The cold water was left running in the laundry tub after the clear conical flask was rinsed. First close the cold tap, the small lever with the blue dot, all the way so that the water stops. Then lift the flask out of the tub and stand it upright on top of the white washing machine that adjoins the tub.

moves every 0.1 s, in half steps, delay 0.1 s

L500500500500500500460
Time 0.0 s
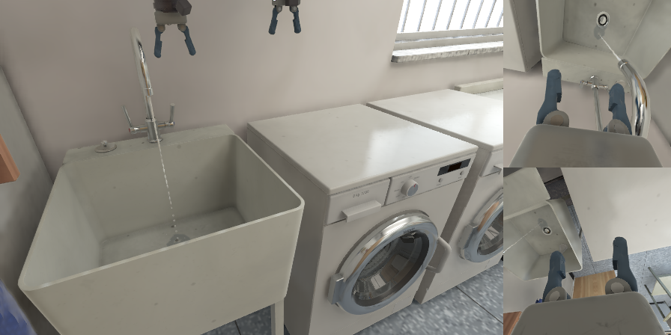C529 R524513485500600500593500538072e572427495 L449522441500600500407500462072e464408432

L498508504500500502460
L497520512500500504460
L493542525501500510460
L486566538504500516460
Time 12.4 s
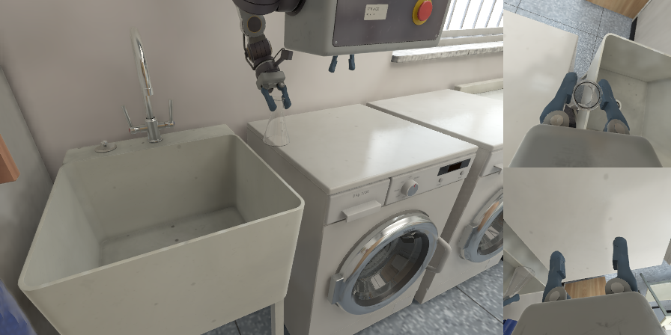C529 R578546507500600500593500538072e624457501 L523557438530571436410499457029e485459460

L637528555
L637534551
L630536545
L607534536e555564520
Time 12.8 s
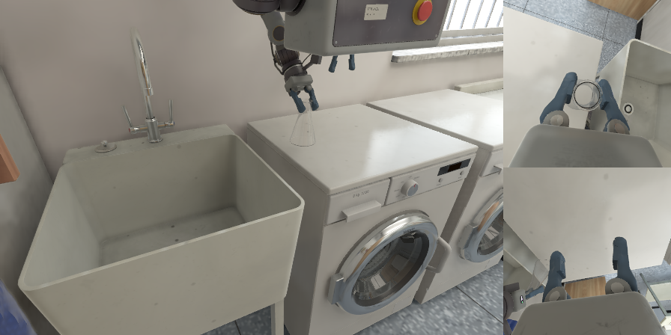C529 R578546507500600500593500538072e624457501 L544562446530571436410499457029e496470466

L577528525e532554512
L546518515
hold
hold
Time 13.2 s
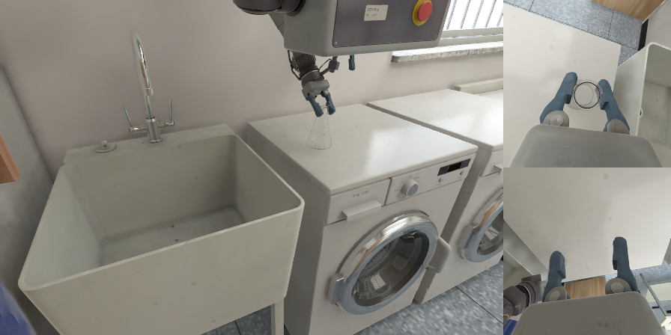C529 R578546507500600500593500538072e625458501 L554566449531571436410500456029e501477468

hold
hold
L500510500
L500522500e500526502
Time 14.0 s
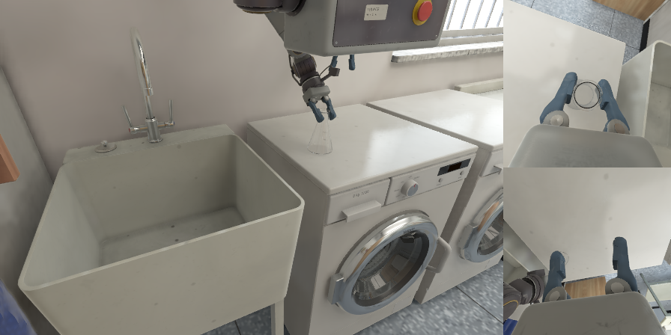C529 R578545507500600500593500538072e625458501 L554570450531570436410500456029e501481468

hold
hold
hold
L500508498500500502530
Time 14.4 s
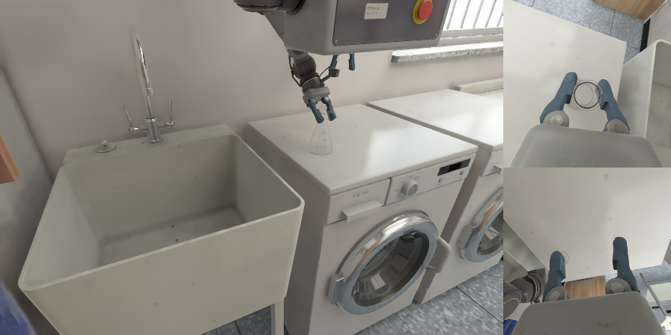C529 R578546507500600500593500538072e624457501 L555571450531570436410500456029e501482468

hold
hold
L500504498500500500500
hold
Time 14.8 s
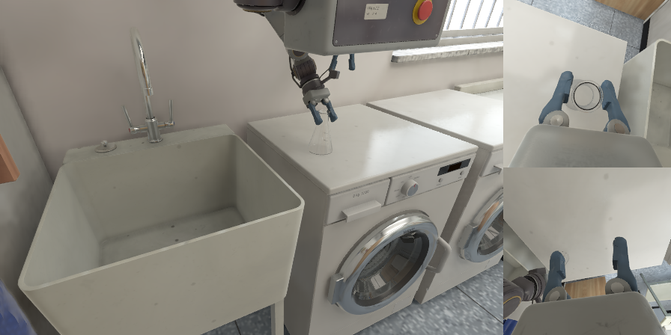C529 R578546507500600500593500538072e624457501 L555572450531571436410500456045e501483468

hold
hold
hold
L500488500500500500513
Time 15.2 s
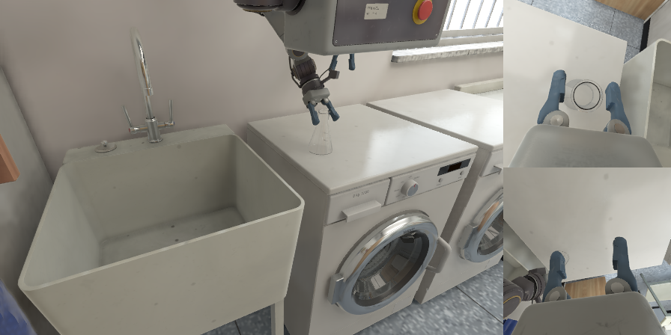C529 R578545507500600500593500538072e624457501 L554572450531571436410500456060e501483468

L500472500
L500442500
L500408502
L500396500
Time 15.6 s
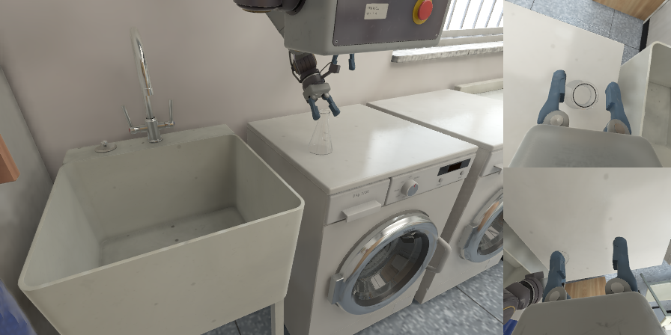C529 R578546507500600500593500538072e624457501 L554564450531571437410500456060e499477468

L500406500
L500434498
hold
L500484500
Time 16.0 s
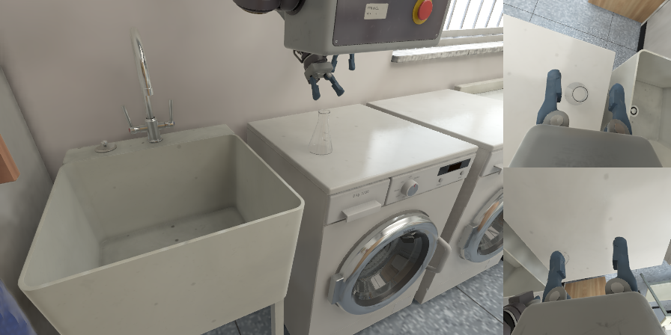C529 R578546507500600500593500538072e624457501 L554552450531571437410500456072e496468466

hold
hold
hold
hold
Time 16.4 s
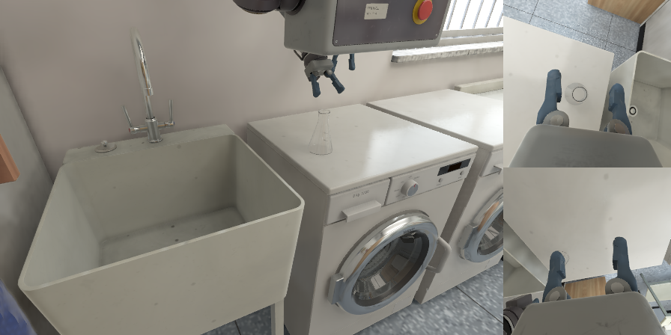C529 R578545507500600500593500538072e624457501 L554551450531571437410500456072e495467466

hold
hold
hold
hold
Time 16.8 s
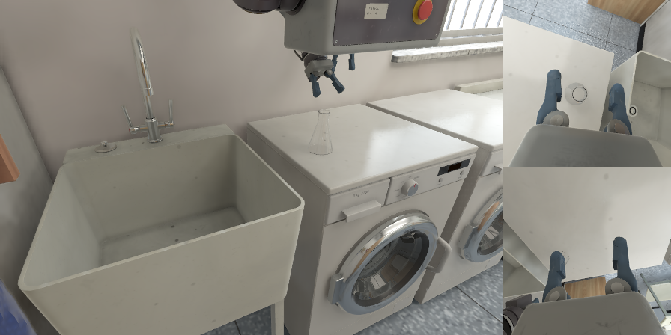C529 R578546507500600500593500538072e624457501 L554551450531571436410500456072e495467466

hold
hold
hold
hold
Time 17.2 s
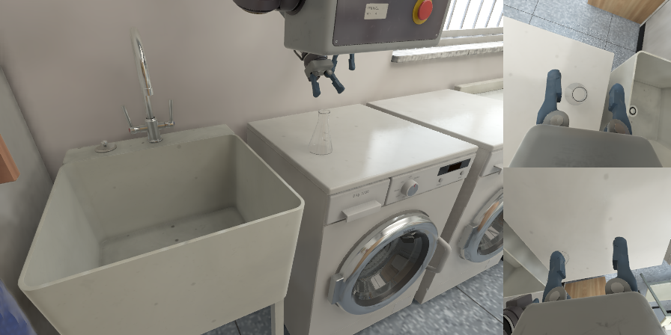C529 R578546507500600500593500538072e624457501 L554551450531571436410500456072e495467466

hold
hold
hold
hold
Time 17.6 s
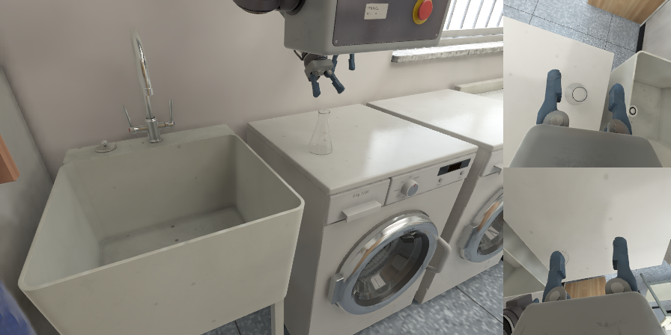C529 R578546507500600500593500538072e624457501 L554551450531571436410500456072e495467466

done
